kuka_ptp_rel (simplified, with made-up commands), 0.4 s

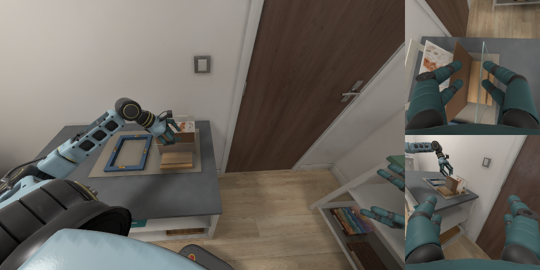R joints 14 96 -39 99 10 65 139, 444 -305 297, 35 94 -7, 91 -32 25, 112, tips 19 -66 131, 19 66 131, -19 66 131, -19 -66 131. L joints -14 61 20 120 82 -73 50, 453 328 199, 44 -40 -80, -81 -57 -16, 33, tips 19 25 131, 19 -25 131, -19 -25 131, -19 25 131. Torso joints 760. Base. Head 26 46. Camera 125 35 642, 62 30 -72, 44 -90 0

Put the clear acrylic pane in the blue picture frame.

L: PTP_REL {A1 -0.90, A2 -0.72, A3 -1.79, A4 0.80, A5 -2.31, A6 1.48, A7 0.52}
L: GRIP(27.3)
L: SET_thumb({thumb_x 0.0, thumb_y -4.3, thumb_z 0.0})
L: SET_index({index_x 0.0, index_y 4.2, index_z -0.1})
L: SET_middle({middle_x 0.0, middle_y 4.2, middle_z -0.1})
L: SET_ring({ring_x 0.0, ring_y -4.2, ring_z -0.1})
